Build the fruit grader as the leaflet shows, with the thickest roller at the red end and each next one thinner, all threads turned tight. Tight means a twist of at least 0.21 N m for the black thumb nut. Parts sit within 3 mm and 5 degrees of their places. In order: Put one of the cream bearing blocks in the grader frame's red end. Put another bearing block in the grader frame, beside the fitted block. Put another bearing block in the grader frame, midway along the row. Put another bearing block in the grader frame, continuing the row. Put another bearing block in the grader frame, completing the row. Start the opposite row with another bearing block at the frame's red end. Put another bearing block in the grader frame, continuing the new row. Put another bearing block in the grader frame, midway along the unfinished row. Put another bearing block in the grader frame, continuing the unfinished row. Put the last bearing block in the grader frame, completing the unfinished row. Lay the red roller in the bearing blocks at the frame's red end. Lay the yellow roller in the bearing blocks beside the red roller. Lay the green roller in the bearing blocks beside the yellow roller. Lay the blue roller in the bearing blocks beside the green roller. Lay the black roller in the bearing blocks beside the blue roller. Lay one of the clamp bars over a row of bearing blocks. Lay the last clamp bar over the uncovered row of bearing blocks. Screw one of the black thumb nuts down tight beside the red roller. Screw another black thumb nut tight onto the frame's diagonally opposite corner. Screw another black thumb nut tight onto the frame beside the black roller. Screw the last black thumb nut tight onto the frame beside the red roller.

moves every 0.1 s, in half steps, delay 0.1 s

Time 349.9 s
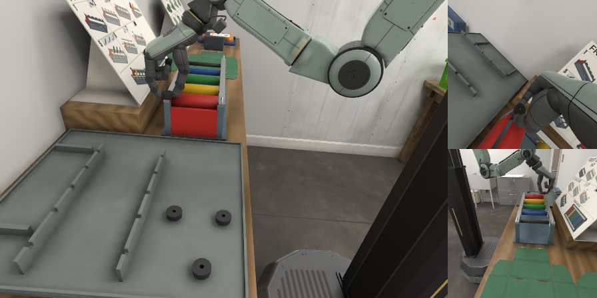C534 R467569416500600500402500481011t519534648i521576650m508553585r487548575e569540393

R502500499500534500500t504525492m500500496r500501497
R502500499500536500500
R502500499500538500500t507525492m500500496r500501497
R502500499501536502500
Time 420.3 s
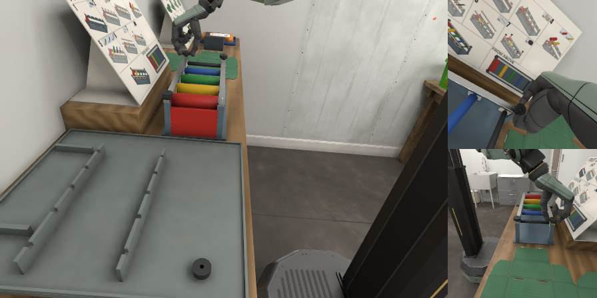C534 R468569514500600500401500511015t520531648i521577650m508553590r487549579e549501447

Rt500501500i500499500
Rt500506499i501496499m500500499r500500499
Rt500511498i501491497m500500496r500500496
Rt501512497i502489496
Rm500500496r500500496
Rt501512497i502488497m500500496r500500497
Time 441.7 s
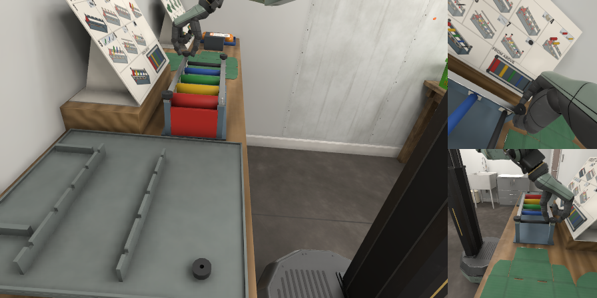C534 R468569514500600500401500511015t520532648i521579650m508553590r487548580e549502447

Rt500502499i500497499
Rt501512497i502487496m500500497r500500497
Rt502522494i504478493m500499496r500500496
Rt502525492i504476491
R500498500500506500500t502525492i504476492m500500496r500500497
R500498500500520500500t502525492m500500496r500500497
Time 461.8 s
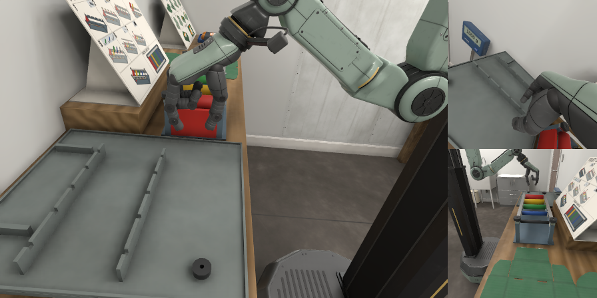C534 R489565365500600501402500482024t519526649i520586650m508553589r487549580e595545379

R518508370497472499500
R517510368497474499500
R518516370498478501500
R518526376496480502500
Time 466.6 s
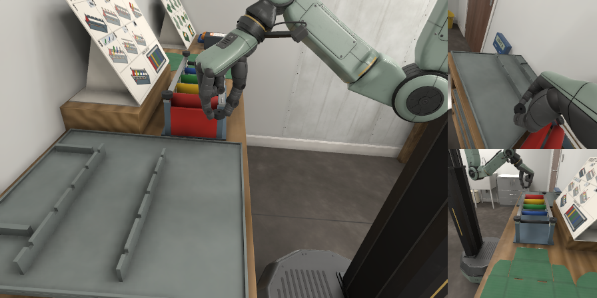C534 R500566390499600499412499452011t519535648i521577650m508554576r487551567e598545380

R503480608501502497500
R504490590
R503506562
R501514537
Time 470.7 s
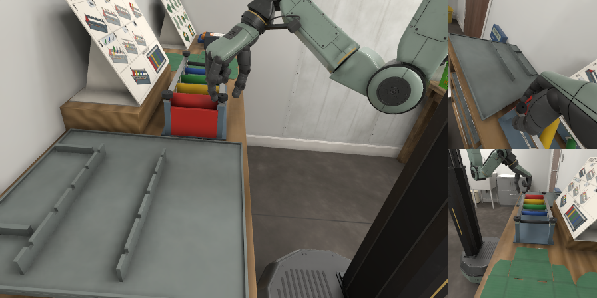C534 R503568416500600500412500453024t519528648i520589650m508552590r487548579e591545386

R514498537i500496500
R527498527500500500500
R536500513i500496499
R540500496
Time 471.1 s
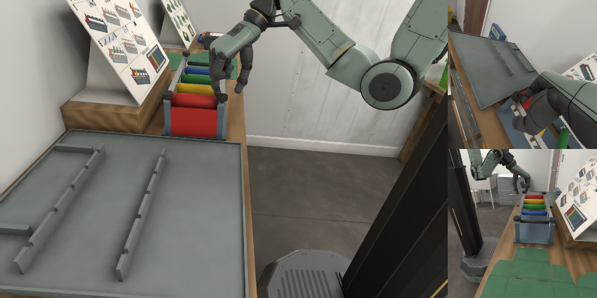C534 R507568424500600500412500453023t519527648i519588650m508552590r487548579e589544389

R535500476i501495499
R526502460i500496500
R506502454i500500501
R487502455
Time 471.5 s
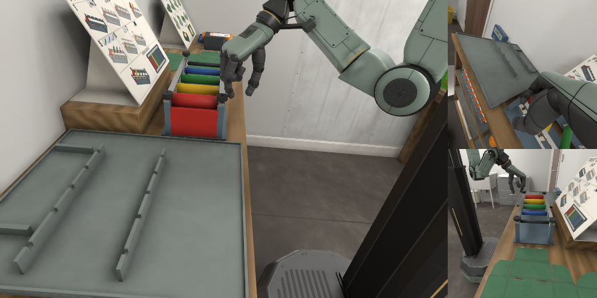C534 R514568419499600500412499453020t519527648i520582649m508552590r487548579e594545384

R469500470i499502501
R460500489i499503500
R459500507i499503500
R464500522i499504500
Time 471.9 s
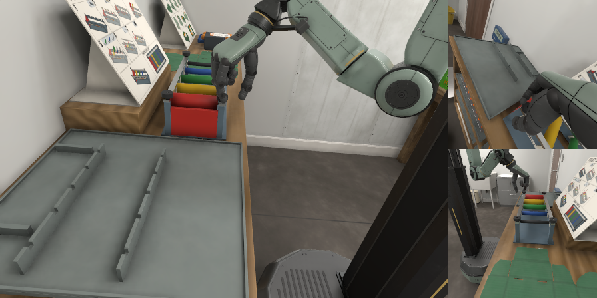C534 R507568413500600500412500453020t519527648i521582650m508552590r487548579e594545383

R477500536i499503500
R493500544
R513500540i499500500
R530500529i499498500
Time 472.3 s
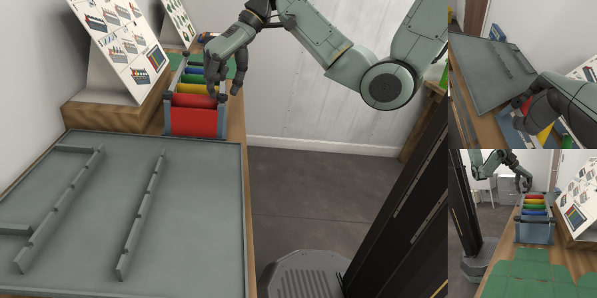C534 R503568421500600500412500453023t519527648i520587650m508552590r487548579e588544388

R540498511i500498500
R541500495
R534502479
R525502461
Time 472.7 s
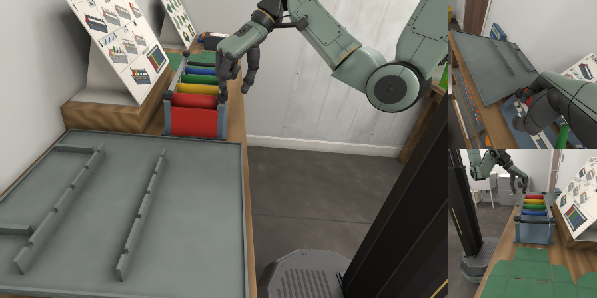C534 R511568423499600500411499454022t519527648i520585650m508552590r487548579e591545387

R506500454i500501500
R487502455
R469502468i499504500
R459502485
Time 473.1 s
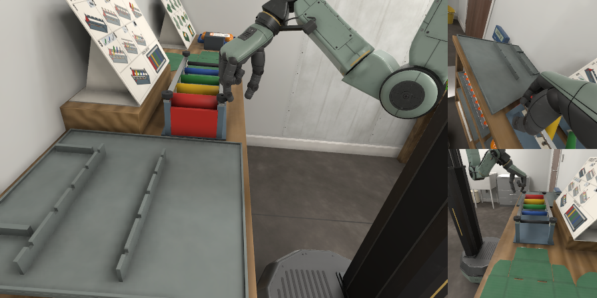C534 R512568414500600500412500453021t519527648i520583650m508552590r487548579e596545382

R459500507
R464500522i499504501
R477498536
R495500544
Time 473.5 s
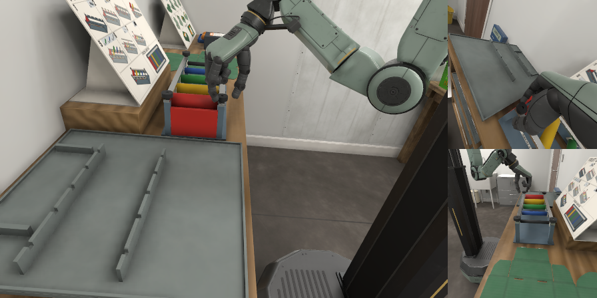C534 R503568416500600500412500453023t519527648i520587650m508552590r487548579e590545386

R514500537i500498500
R528500529
R538498512
R541500493i500496499
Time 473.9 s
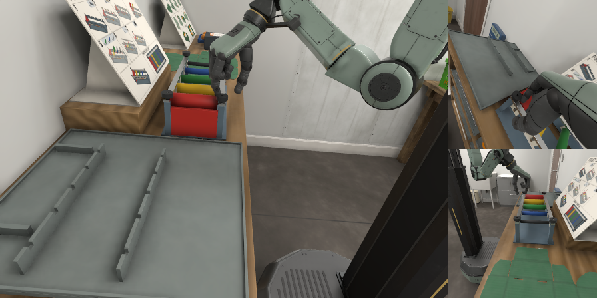C534 R507568424500600500412500453023t519527648i519587650m508552590r487548579e589544389

R534502477
R525502461
R506502454
R488502457i499503501
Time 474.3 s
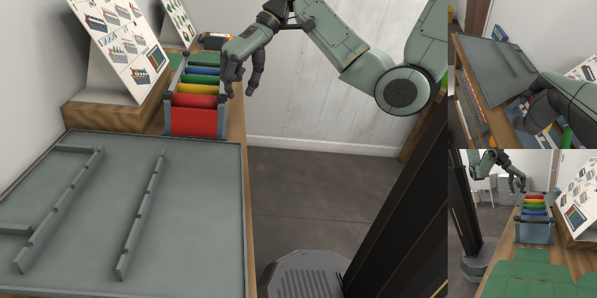C534 R513568419499600500411499453020t519527648i520581649m508552590r487548579e594545384

R469502470i499504501
R460500487
R459500507i499503500
R463498520i499504500
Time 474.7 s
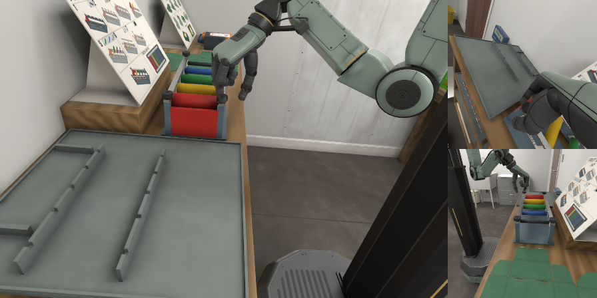C534 R507568413500600500412500453021t519527648i520583650m508552590r487548579e594545383

R477498517
R492500508
Ri500499500
Ri500498500
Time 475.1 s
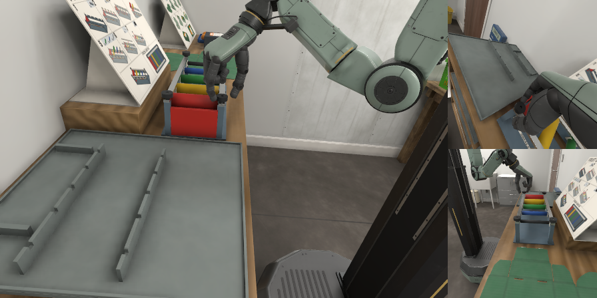C534 R503568416500600500412500453023t519527648i520587650m508552590r487548579e590545386

R501500502
R500500520
R501500537
R512500538
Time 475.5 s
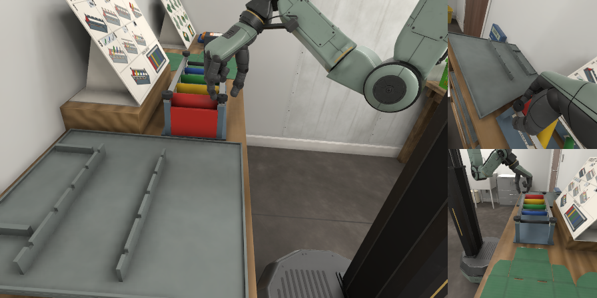C534 R503568419500600500412500453023t519527648i520587650m508552590r487548579e589544387

R528500529
R539500514i500497499
R541500495
R534500477i500498500
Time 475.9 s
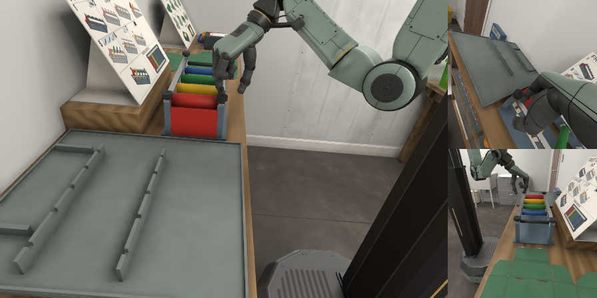C534 R509568424499600500412499453022t519527648i520585650m508552590r487548579e590544388

R523500464
R505502456
R486502458
R469500470i499503500
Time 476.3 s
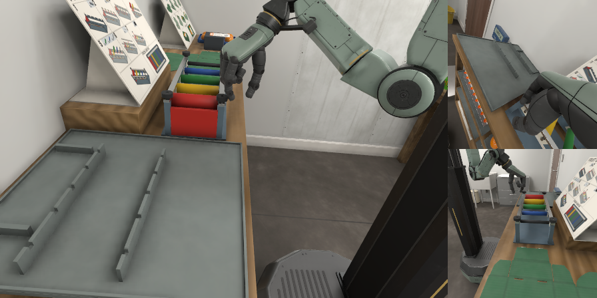C534 R513568417500600500412500453020t519527648i520581649m508552590r487548579e595545383

R459500485i499506501
R457500508i498508501
R462500523i498507501
R475500537i498504500
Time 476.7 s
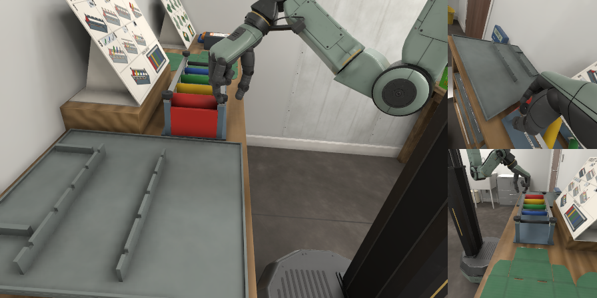C534 R505568414500600500412500453022t519527648i520586650m508552590r487548579e592545384

R493500544i499501500
R513500540i500499500
R530500529i500497500
R537500510
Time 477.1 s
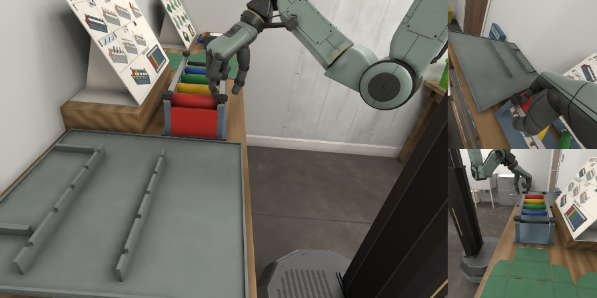C534 R505568423500600500412500453023t519527648i519588650m508552590r487548579e588544389

R539500494
R534500479i500497499
R525502463
R506502454
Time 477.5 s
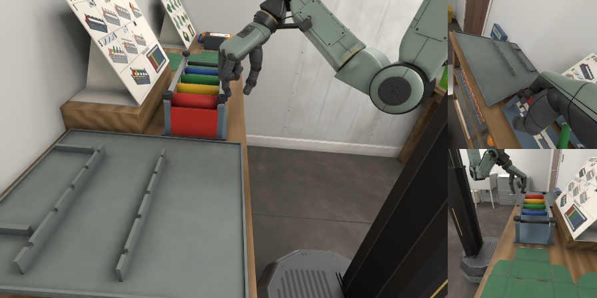C534 R513568422499600500411499454021t519527648i520582649m508552590r487548579e593545385

R487502455
R469502470
R459500485i499504501
R457500508i499506501
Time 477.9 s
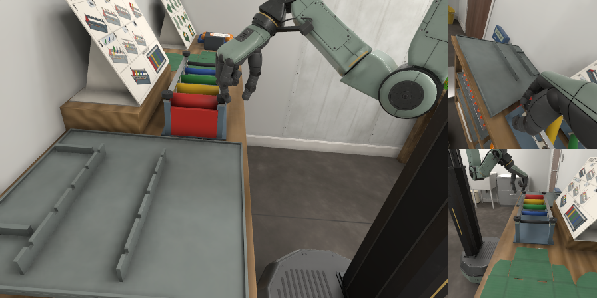C534 R510568414500600500412500453020t519527648i520580649m508552590r487548579e595545382

R460500519i499506501
R470502515
R480506504
R490504498i499499500
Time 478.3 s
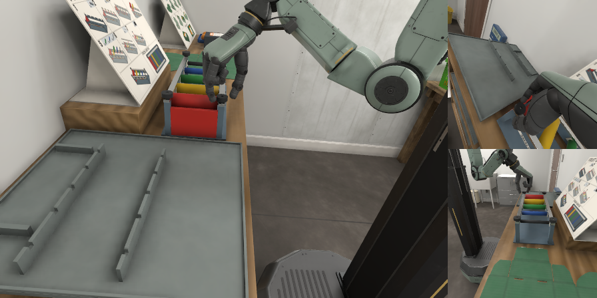C534 R502569416500600500412500453023t519527648i520587650m508552590r487548579e590545386

R498500496i500498500
hold
hold
hold
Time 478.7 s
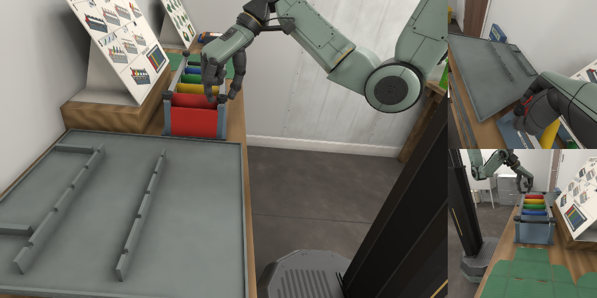C534 R501569415500600500412500453022t519527648i520586650m508552590r487548579e589544387

hold
Rt500503500i500496500
Rt500504500i500495500
Rt500504500i500494500
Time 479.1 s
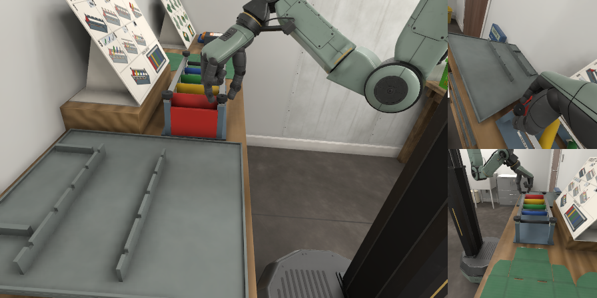C534 R501569415500600500412500453020t519529648i520584650m508552590r487548579e589544387

Rt500504500i500494500
Rt500503500i501494500
Rt500499500i501494500
Rt500499500i500498500
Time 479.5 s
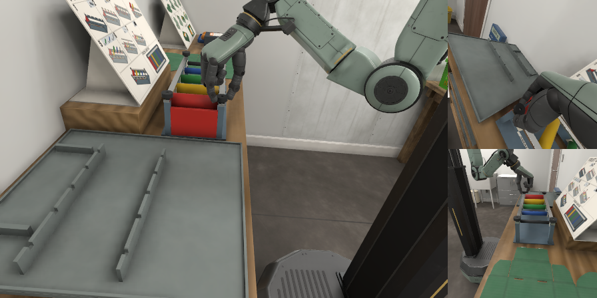C534 R501569415500600500412500453013t520532649i521577651m508552590r487548579e589544387

Rt500505499i500495498m500500499
Rt501510498i501490497m500500496r500500497
Rt501513497i502487496r500500496
Rm500500496
Rm500500496r500500497
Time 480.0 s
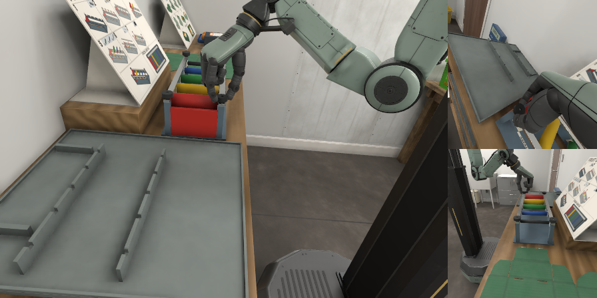C534 R501569415500600500412500453012t520533648i521575650m508552586r487549576e589544387

Rr500500497
Rm500500496r500500497
Rm500500496r500501497
Rr500501497
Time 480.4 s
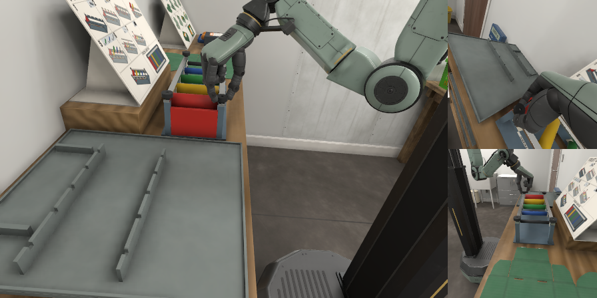C534 R501569415500600500412500453012t520533648i521575650m508553582r487549573e589544387

Rm500500496r500501497
hold
Rm500501497r500501498
hold
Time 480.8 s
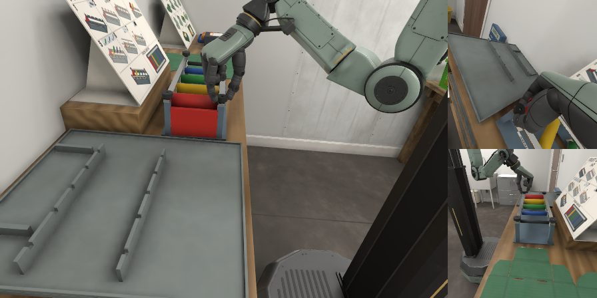C534 R501569415500600500412500453012t520533648i521575650m508553577r487550569e589544387

hold
Rr500501499
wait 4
Rt501507498i501494498m500500501r500500501
Rt500496500i500504500m500500503r500499502
Rt498495500i502505500m500500504r500499503
Rt492497500i508502500r500499503
Rt486503500i514497500m500500503r500500503
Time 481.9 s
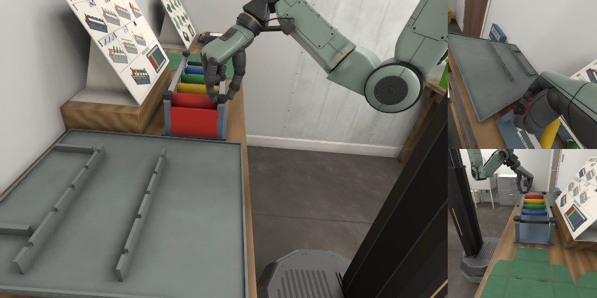C534 R501569415500600500412500453016t519531648i521579650m508554579r487551569e589544387

Rt483508500i515492500
Rt489510500i510491500r500500502
Rt498510500i501490499m500500501
Rt508512499i495488497m500500501
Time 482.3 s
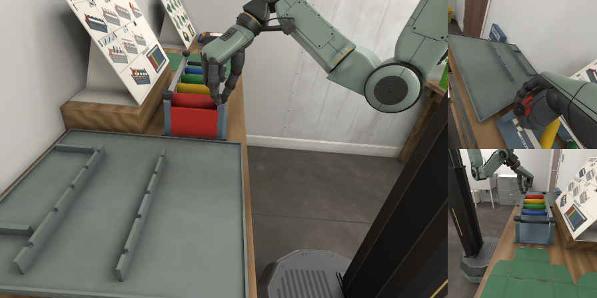C534 R501569415500600500412500453008t502536648i538572650m508554582r487550572e589544387

Rt511513499i492487496m500500502r500500501
Rt512507500i494490497
Ri494490496
Rt512507499i494491496
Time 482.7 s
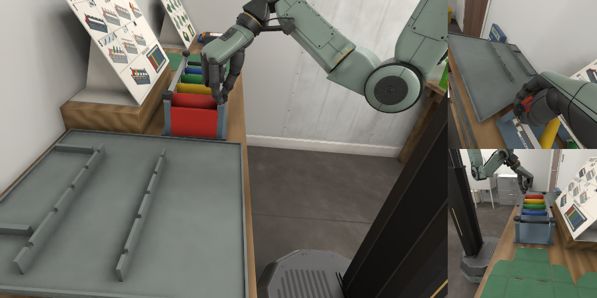C534 R501569415500600500412500453001t504541649i536569650m508553583r487550574e589544387

Rt513508498i493491496
Rt514508497i492490495
Rt514509496i492489495r500500501
Rt514511496i493488495
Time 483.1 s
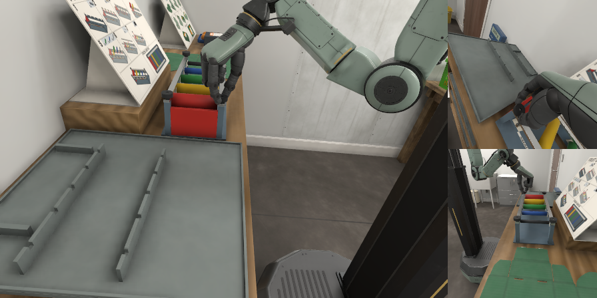C534 R501569415500600500412500453007t508537649i531573650m508553584r487550574e589544387

Rt513513496i495487495
Rt511514496i497487496
Rt504499500i498501500m500500501
Rt502496500i500504500
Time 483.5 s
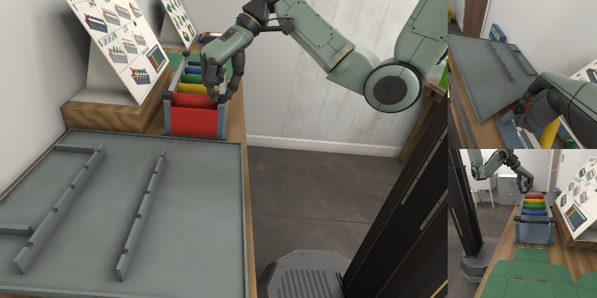C534 R501569416500600500412500453012t518533648i521575650m508553584r487550575e589544387

Rt500496500i501504500
Rt495498500i505502500
Rt488502500i511498500
Rt483507500i515493500
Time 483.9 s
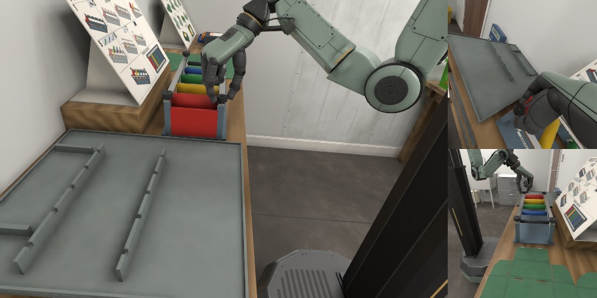C534 R502569415500600500412500453018t518529648i523580650m508554585r487550575e589544387

Rt486509500i514491500
Rt495509500i506491499
Rt505511499i497489497
Rt510513498i492487496
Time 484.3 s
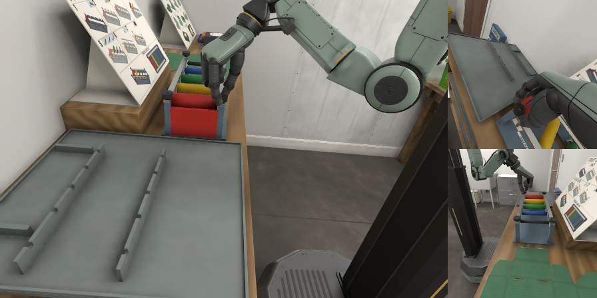C534 R501569415500600500412500453005t501538649i540571650m508554585r487550575e589544387

Rt512508500
Ri494490497
Rt512507499i494491496
Rt512508498i493490496
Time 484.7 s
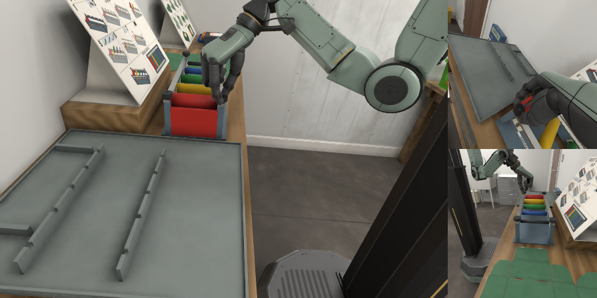C534 R501569415500600500412500453002t506540649i536569650m508554585r487550575e589544387

Rt512509497i492490495
Rt513510497i492490496
Rt512511496i492489495
Rt512512496i494488496
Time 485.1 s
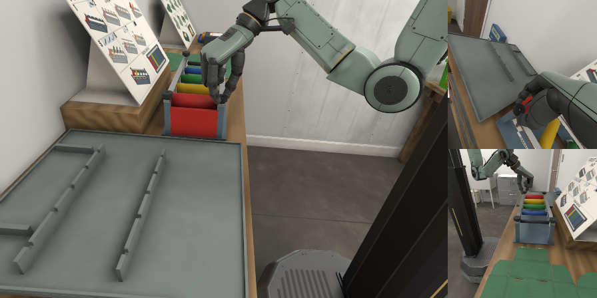C534 R501569415500600500412500453008t511536649i530573650m508554585r487550575e589544387

Ri496487496
Rt503499500i497501500
Rt501497500i499503500
Rt500495500i499505500
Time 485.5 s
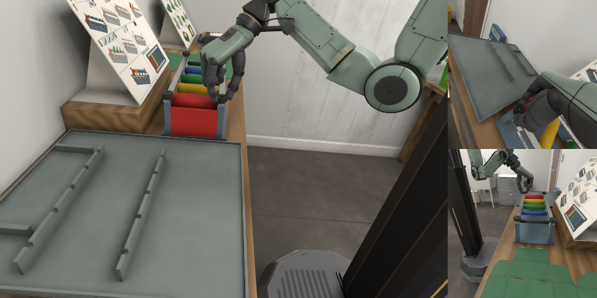C534 R501569415500600500412500453012t519533649i521575650m508554585r487550575e589544387

Rt497497499i502503499
Rt491500500i509500500
Rt485505500i515495500
Rt484509500i515492500
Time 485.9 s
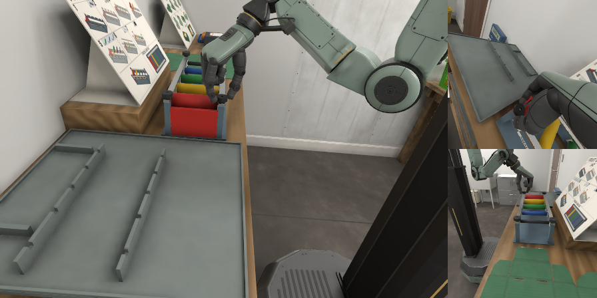C534 R501569415500600500412500453018t516529648i524579650m508554585r487550575e589544387

Rt491509499i509491499
Rt501510499i500490498
Rt509512499i494488497
Rt510513499i492487496
